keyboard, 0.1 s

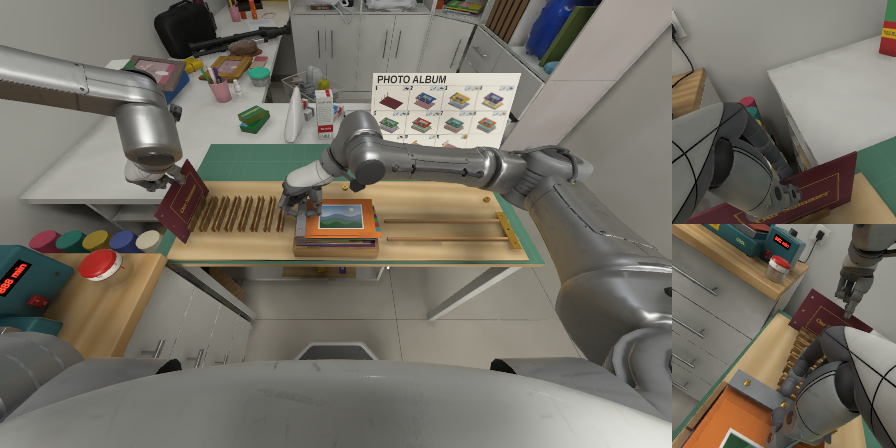R -83 442 335, -11 99 -10, -99 -11 -3, 6, tips 17 36 122, 19 67 123, 7 48 68, -11 47 60. L -409 405 416, 0 93 37, 100 0 0, 1, tips 16 -38 135, 17 -63 136, 7 -47 80, -11 -43 71. Base. Head 0 55. Camera 541, 0 82 57, 100 0 0

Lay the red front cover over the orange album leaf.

R> f1 x6 L> x1 thumb 0 -2 0 index 0 1 0
